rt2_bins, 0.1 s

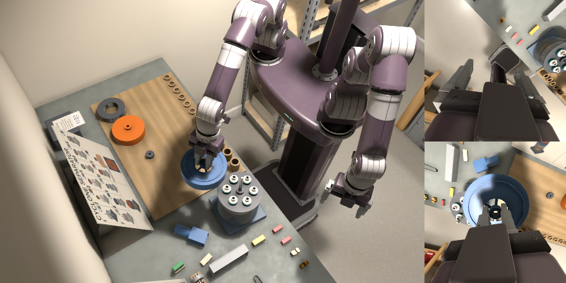R 486 65 288, 16 9 -98, 50 -87 0, 26. L 234 412 320, 0 0 -100, 53 -85 0, 94. Base. Camera 805 601 1313, -31 -47 -82, -85 53 1

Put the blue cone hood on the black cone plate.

0 126 131 132 128 127 130 255 128 128 128 128 128 128 0 128 128 128
